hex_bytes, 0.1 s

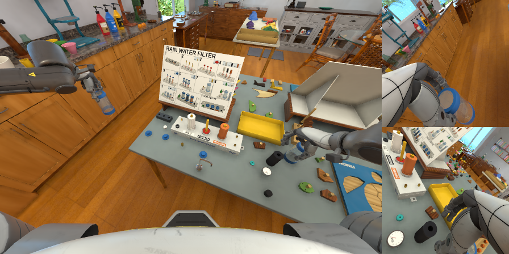R 403 452 257, 0 100 0, -18 0 98, 51, tips 13 17 134, 25 84 135, 7 84 136, -11 43 71. L -440 368 507, 0 100 0, 34 -1 -94, 51, tips 13 -16 134, 26 -84 136, 6 -83 135, -11 -47 60. Base. Head 0 50. Camera 593, 0 77 64, 100 0 0

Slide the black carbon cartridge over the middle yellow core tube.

805802805800800800804800800800800800800800800800800800800800800800800800800A7D800800800800800800800800800800800800800800800800800
